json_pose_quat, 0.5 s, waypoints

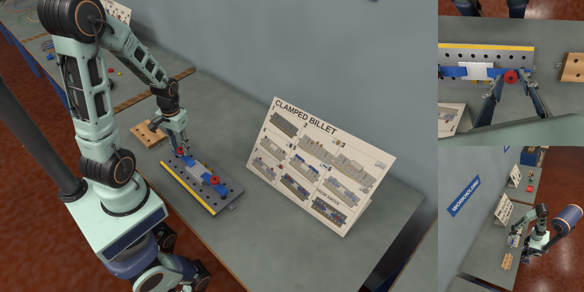R 299 101 102, 0 0 -100, -28 96 0, 43. Base. Camera -43 -572 869, 43 54 -73, 73 -68 -7
{"arm": {"position": [0.299, 0.101, 0.102], "rotation": [0.002, -0.143, 0.990, 0.000], "gripper": 0.043}, "base": [0.000, 0.000, 0.000]}

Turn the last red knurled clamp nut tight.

{"arm": {"rotation": [0.001, -0.609, 0.794, -0.001]}}
